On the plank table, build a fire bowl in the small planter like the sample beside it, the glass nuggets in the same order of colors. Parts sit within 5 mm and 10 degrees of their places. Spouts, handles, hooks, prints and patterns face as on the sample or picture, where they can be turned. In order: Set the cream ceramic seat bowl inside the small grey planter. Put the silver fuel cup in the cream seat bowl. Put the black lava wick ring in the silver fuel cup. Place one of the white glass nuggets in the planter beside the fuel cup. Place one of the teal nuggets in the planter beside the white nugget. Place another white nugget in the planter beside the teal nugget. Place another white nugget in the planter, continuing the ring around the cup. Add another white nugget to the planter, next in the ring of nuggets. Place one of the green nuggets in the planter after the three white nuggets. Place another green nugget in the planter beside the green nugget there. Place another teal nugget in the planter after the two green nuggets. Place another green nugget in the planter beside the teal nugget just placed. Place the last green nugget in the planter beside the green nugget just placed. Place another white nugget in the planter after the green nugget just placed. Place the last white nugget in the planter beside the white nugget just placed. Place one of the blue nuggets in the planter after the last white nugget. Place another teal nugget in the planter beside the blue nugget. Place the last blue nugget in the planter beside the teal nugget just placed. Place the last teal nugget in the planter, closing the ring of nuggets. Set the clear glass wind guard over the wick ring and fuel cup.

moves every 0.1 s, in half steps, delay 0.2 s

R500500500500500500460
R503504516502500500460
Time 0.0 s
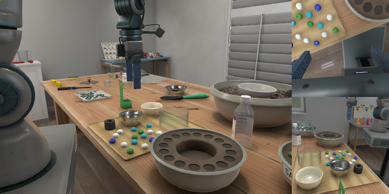C516 R490539417500600500525500403110e443432360

R509512542504498502460
R516520571504496502460
R522526595504496502469
R525528609506496502500
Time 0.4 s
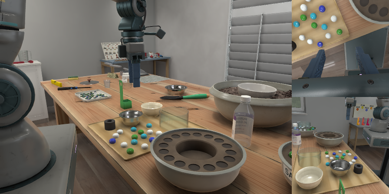C516 R491541423499600502526502403040e446433362

R527530613506496502500
R527530613506496502500
R525532613506496502500
R525530613508498502500
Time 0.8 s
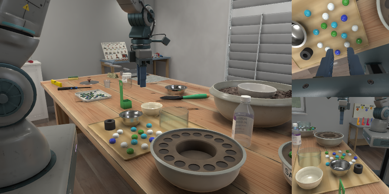C516 R496547445498600504529505404024e459439376

R525530611508498500500
R527530611506496500500
R527530613506496502500
R527530613506496502500
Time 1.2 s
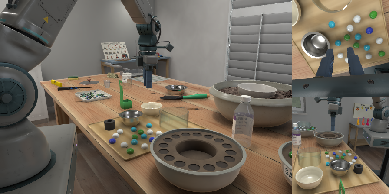C516 R502554471496600509531509406024e472453395

R527532611508496502500
R525538607
R524550603506496500500
R519560583506496500500
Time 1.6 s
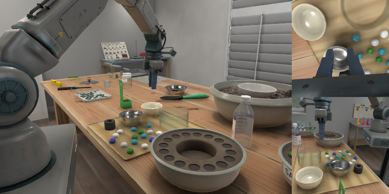C516 R507560491495599512533513407024e477466407

R513564551506498502500
R507548522506498502500
R502522508
hold
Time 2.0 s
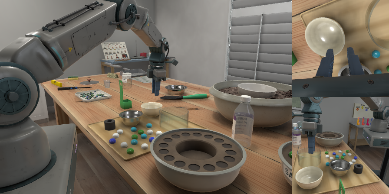C516 R510573506493599515535517408024e481486420

hold
R500504498
R500522498
R498546500
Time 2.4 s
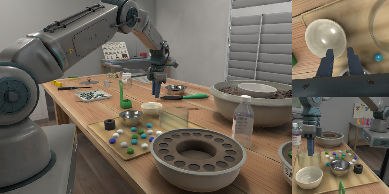C516 R510574506493598516536518408024e481487420

R498564500
R498568500
R500560500
R500546500
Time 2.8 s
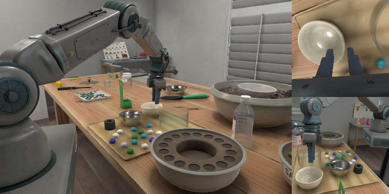C516 R510583506493598516536517408024e482490421

R500524500
hold
hold
R500500500500500500476
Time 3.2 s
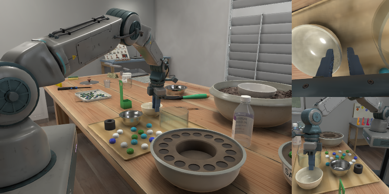C516 R510591506493598516536518408024e483496423

hold
hold
hold
hold
hold
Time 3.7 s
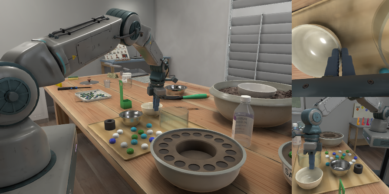C516 R510591506494598516536517408005e483496423

R500476498
R502450494
R507422476
R511414453
R518420429
R521438413
